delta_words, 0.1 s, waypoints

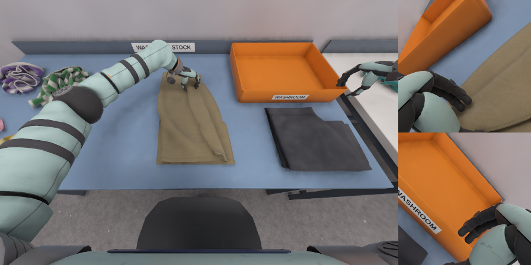R 478 311 334, 0 100 0, 0 0 100, 40, tips 13 13 105, 18 66 106, 3 65 105. L -39 442 482, 0 100 0, -90 0 -43, 38, tips 13 -14 104, 18 -64 106, 4 -64 105. Base. Head 0 49. Camera 1274, 0 88 48, 100 0 0

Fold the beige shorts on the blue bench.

R up 1 tipaway 0 close 1t500499500i500501499m500501500 L down 5 cw 2 open 1t500500500i500500500m500500500 B500500499
